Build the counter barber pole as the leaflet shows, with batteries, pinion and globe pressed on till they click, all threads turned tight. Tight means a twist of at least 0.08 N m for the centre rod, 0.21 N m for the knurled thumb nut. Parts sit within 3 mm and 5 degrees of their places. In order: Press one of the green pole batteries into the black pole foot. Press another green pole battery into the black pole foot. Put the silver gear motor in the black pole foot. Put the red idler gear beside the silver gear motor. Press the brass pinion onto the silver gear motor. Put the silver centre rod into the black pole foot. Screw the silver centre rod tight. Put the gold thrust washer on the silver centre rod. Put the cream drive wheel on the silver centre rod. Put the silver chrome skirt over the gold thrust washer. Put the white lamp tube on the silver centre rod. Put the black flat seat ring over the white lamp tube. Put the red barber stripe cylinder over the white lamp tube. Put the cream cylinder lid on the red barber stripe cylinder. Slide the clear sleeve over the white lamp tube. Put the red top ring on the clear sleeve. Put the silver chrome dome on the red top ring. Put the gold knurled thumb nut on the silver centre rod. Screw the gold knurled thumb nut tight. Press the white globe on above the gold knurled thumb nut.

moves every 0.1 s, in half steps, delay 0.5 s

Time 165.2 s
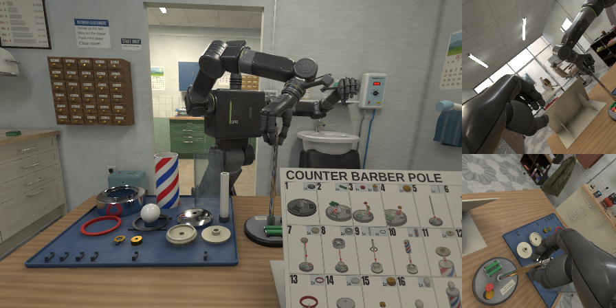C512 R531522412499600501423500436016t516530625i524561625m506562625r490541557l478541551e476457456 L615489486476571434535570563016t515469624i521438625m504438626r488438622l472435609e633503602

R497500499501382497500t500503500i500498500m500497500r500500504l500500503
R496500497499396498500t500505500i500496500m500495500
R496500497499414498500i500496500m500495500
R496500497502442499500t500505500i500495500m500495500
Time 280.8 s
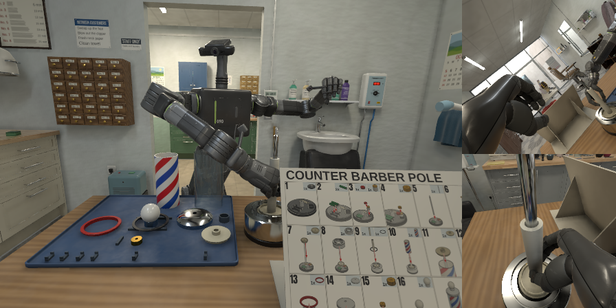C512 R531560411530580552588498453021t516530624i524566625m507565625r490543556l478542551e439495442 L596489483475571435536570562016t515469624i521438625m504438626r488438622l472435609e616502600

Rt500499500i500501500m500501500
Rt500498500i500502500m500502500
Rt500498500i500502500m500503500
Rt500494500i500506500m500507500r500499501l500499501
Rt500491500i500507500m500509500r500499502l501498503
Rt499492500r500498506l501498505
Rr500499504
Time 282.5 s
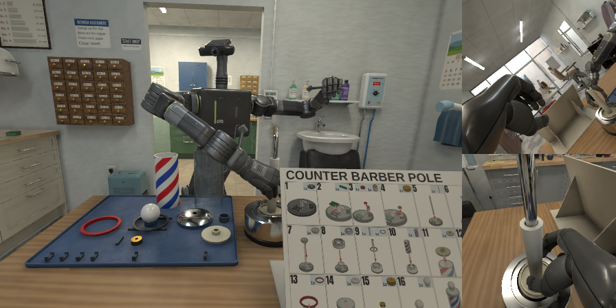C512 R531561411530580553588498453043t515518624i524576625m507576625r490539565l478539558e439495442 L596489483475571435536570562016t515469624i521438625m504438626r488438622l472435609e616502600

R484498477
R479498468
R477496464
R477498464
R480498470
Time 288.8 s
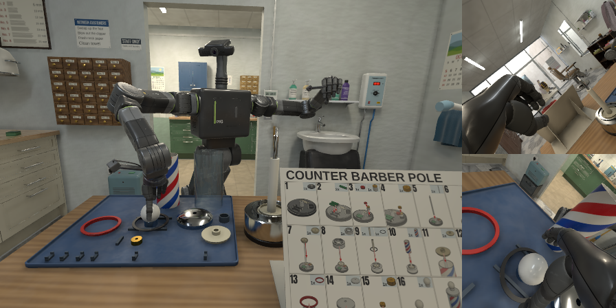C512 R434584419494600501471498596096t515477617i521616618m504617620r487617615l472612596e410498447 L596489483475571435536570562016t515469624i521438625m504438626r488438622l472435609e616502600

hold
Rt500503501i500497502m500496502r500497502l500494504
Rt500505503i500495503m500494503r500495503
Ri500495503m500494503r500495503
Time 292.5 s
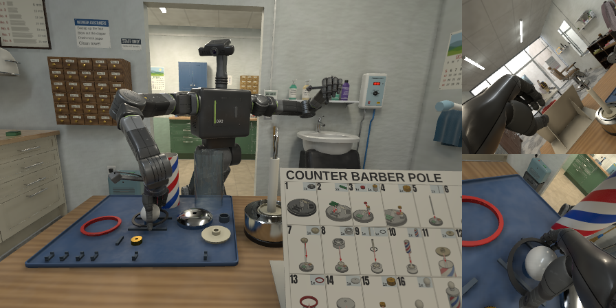C512 R434585418494600500471498596096t515485621i521610622m504609624r487605622l473600605e409500448 L596489483475571435536570562016t515469624i521438625m504438626r488438622l472435609e616502600

R524412499498470505500t500507502i500495502m500497501r500499500
R536398500497458508500t500510503i500493503m500496501
R540386500496450509500t499508502i500493502e526440498
R543382500496448509500t499505501i500494502m501496501e528434501
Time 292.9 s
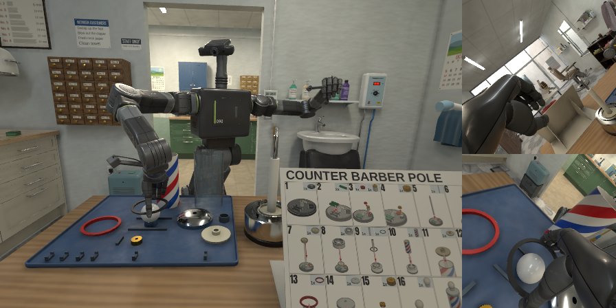C512 R435574419494600500470498596096t515484621i521610622m504609624r487606622l473600605e406495449 L595489483475571435536570562016t515469624i521438625m504438626r488438622l472435609e616502600

R541382501495448507500t499502500i499496501m501497500e529434503
R539386502493448508500t499501500e532420510
R543388500492448506500t500501500i499496501m500498500e540410516
R547394500492448506500t500503501i500495502m500497501e545406522
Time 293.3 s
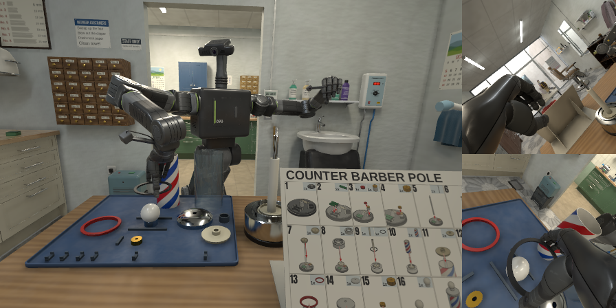C512 R441553418490599495444498583096t515486622i522610622m503610624r487606622l473600605e409486449 L596489483475571435536570562016t515469624i521438625m504438626r488438622l472435609e616502600

R556402500492448506500t500506502i500494502m500496501e548418523
R563412499492448506500t499508502i500493502e548430523
R572424499491448505500e548446518
R580436497490448503500t499505501i499495501e549454517
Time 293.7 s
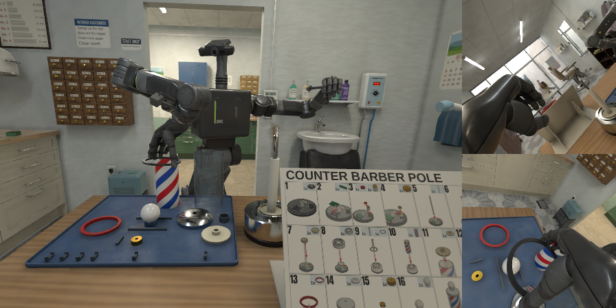C512 R450532417488598486420499559096t515484621i521610622m504609624r487606622l473600604e414471450 L596489483475571435536570562016t515469624i521438625m504438626r488438622l472435609e616502600

R589446497489448501500t499503500i499495502e559450523
R595456496489448501500i499494502e564454523
R604464496491448500500t500504501i500492503e564466519
R608472496490448498500t500506502m500495501
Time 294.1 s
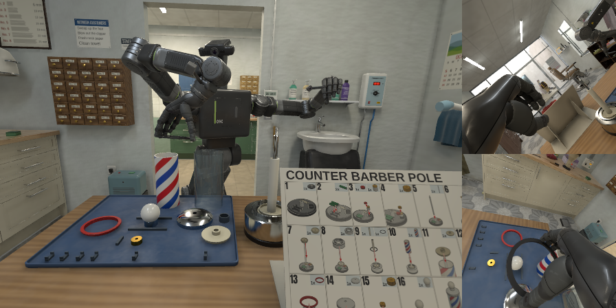C512 R462516417491597477404498528096t515486622i522610622m504610624r487606622l473600604e423457454 L596489484475571435536570562016t515469624i521438625m504438626r488438622l472435609e616502600

R612478494490448498500t500508502i500492503
R614482493489448497500t499509502
R615484492491448496500t499507502i499494502m501497501
R616486494490446494500t499503501i499494502
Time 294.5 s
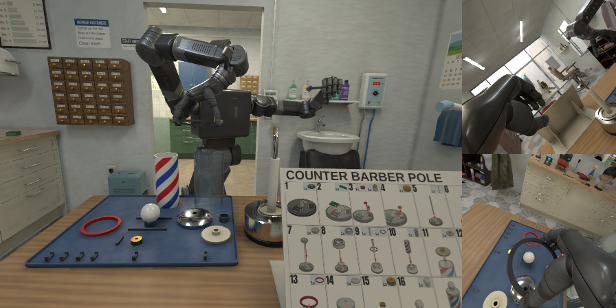C512 R482508416499595469400497495096t515485621i521609622m504609624r487605622l473601604e435449458 L596489484475571434536570562016t515469624i521438625m504438626r488438622l472435609e616502600

R616488494490446494500t499502501i499495502m501497501
R618492493492446493500t500502500i500496501
R604508492492454493500t500502500i500498501m500498500
R587530494495460494500i500499500m500499500
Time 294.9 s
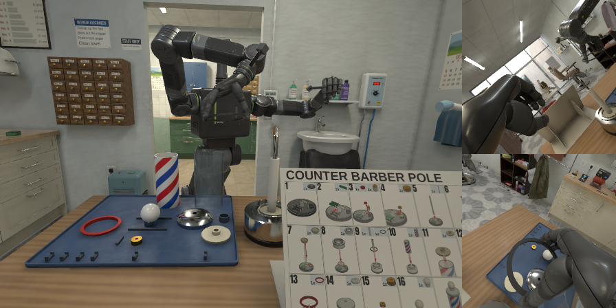C512 R501505414510593466406497466096t515486622i522610622m504610624r487606622l473601604e446448459 L596489484475571435536570562016t515469624i521438625m504438626r488438622l472435609e616502600

R554558495495474496500i499498501
R525580496498486496500t500504501i499496501m500498500
R504596498t500507502i499494502m500497500e509552470
R496604500e509560469
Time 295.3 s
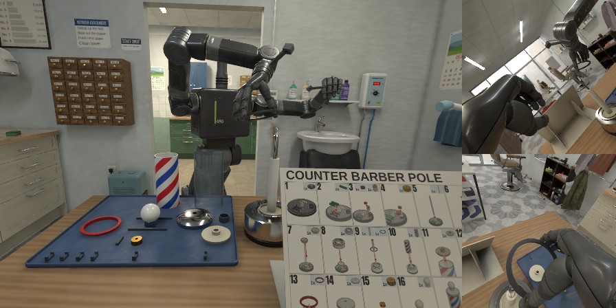C512 R526504412526591467425497434096t515484621i522610622m504609624r487606622l473601604e456450460 L596489484475571435536570562016t515469624i521438625m504438626r488438622l472435609e616502600

R494602501t499507502i500493502m500496501e507572465
R496602500e509570470
R498600501e512568476
R498600501t499505501i500495502m501496501e510576477
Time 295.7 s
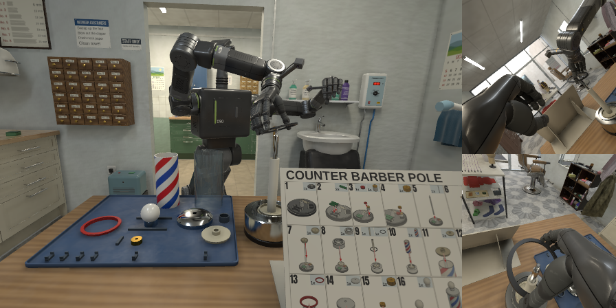C512 R532520412530590469431498427096t515485621i521610622m504609624r487606622l473601604e459457456 L596489484475571435536570562016t515469624i521438625m504438626r488438622l472435609e616502600

R496602502t499504501e514580479
R496602500t499503501
R496592502t499502500i499495501m500497500
R496580502t500502500i499496501e510562493
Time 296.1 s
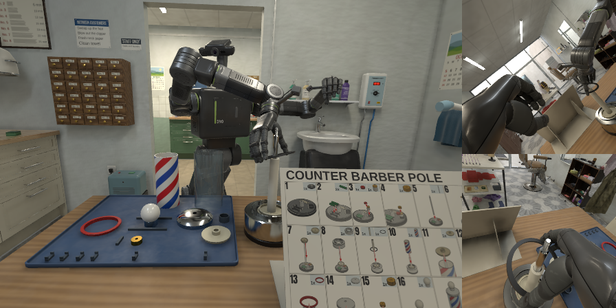C512 R532537412530590469431498427096t515486622i521610622m504609624r487606622l473601604e461470450 L596489483475571435536570562016t515469624i521438625m504438626r488438622l472435609e616502599

R496554502t500502500i499498500m500498500e501554493
R496528502t500504501i499496502m500497501e500534496
Rt500508502i500493502m500496501e499514498
Rt500509503i500492503
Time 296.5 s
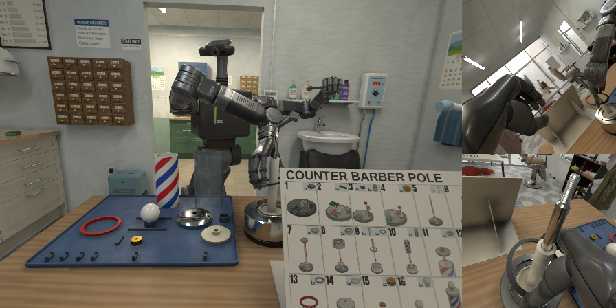C512 R532558412530590469431498427096t514485621i521609622m504609624r487606622l473601604e463483447 L596489483475571435536570562016t515469624i521438625m504438626r488438622l472435609e616502599

Rm501495501
R496500500t499507502
R493508504t499507502i499495502m501496501
R489518510t499505501i499496501m500498500
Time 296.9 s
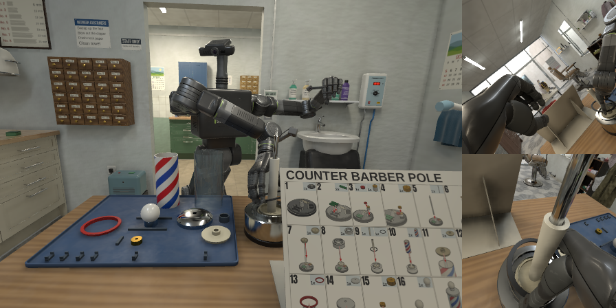C512 R532564412530590469431498427096t515486621i521609622m504609624r487606622l473601604e463491446 L596489483475571435536570562016t515469624i521438625m504438626r488438622l472435609e616502599

R489524513t500503500i499496501
R489522510t500501500i500497501m500498500
R494518505
R496514505t500505501i500494502m500496501
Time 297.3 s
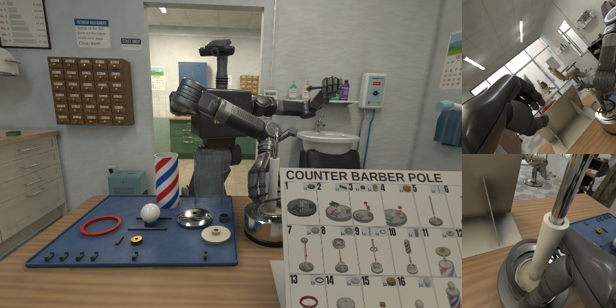C512 R532564412530590468431498427096t515485622i522609622m504609624r487606622l473601604e463491446 L596489484475571435536570562016t515469624i521438625m504438626r488438622l472435609e616502600

Rt499509502i499493502
R498502501t499508502i499494502
Ri499493502m501496501
Rm501495501
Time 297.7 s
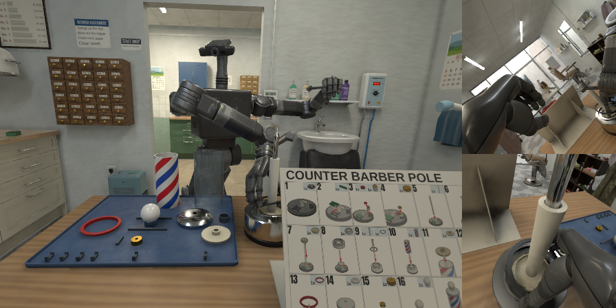C512 R530569414530590468431498428096t515484621i521609622m504609624r487606622l473601604e463493446 L596489483475571435536570562016t515469624i521438625m504438626r488438622l472435609e616502599

hold
hold
Rt499505501i500494502
R496496500t499504501i500495502m500496501
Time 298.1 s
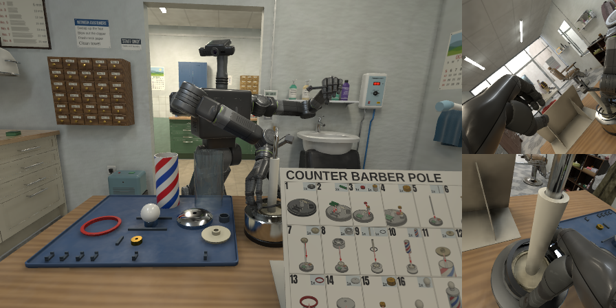C512 R530570414530590469431498427096t515486621i521610622m504609624r487606622l473601604e463494446 L596489483475571435536570562016t515469624i521438625m504438626r488438622l472435609e616502599

Rt499503501
Rt500503501
Rt500503501m501497501
Rt500502500i499497501m501498500
Ri499498501
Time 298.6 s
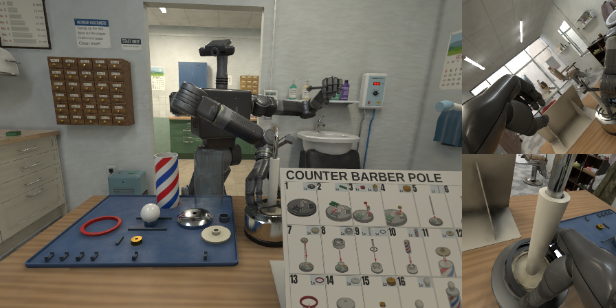C512 R530570414530590469431498427096t515486622i522610622m504609624r487606622l473601604e463494446 L596489483475571435536570562016t515469624i521438625m504438626r488438622l472435609e616502599

Rt500501500i500499500m500499500l500501500
Rt500500501i500499500m499500500
R498496501t500499500i500501500m500501500r500501500
Rt500499499i500502499m500502499r500502499l500501499
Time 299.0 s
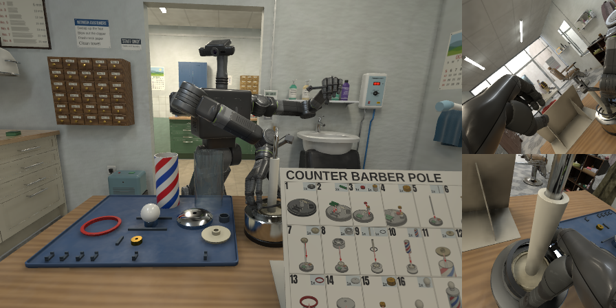C512 R530570414530590469431498427096t515485621i521609622m504609624r487606622l473601604e463494446 L596489483475571435536570562016t515469624i521438625m504438626r488438622l472435609e616502599

Rt500499498i500502498m500503498r500503498l500502499
R496498502t500497498i500503498m500503498r500504498
Rt500493497i500507496m500507496r500510494l500509494
Rt499495497i500505497m500506496r500509495
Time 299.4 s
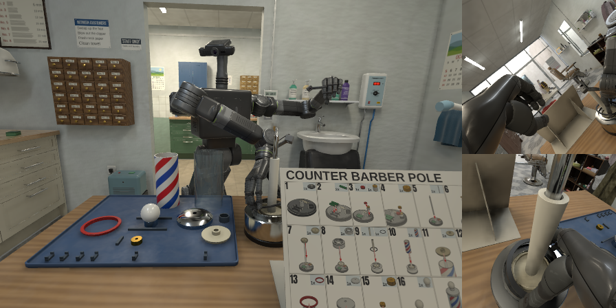C512 R530570414530590469431498427096t515483621i521610622m504609624r487606622l472602604e463494446 L596489483475571435536570562016t515469624i521438625m504438626r488438622l472435609e616502599

Rt500496498m500504497
Rt500499499l500505496
Rl499504496
hold
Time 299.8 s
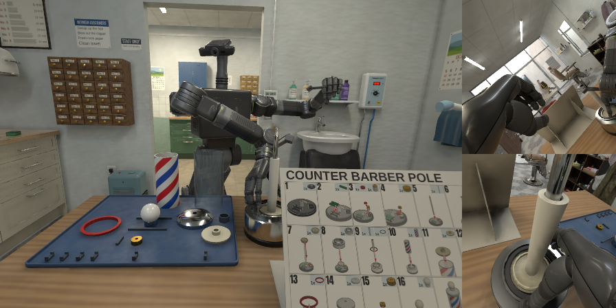C512 R530570414530590469431498427096t515480619i521614620m504614622r487611619l472606601e463494446 L596489483475571435536570562016t515469624i521438625m504438626r488438622l472435609e616502599

hold
hold
R491498509
R479496524
R466496540
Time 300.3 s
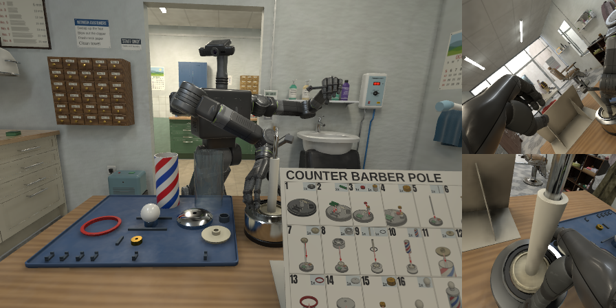C512 R530570414530590469431498427096t515477617i522617617m504618619r487617615l472612597e463494446 L596489483475571435536570562016t515469624i521438625m504438626r488438622l472435609e616502599

R462496549
R460498550
R461500551
R463508546
R468520539
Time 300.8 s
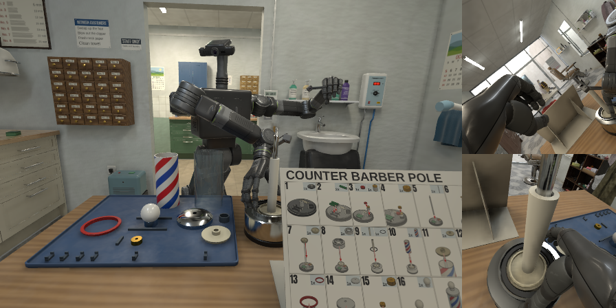C512 R526570419530590468431498427096t515477617i522617617m504618619r487617615l472612597e461493445 L596489483475571435536570562016t515469624i521438625m504438626r488438622l472435609e616502599

R476532528
R488540515
R494544505
R496544502
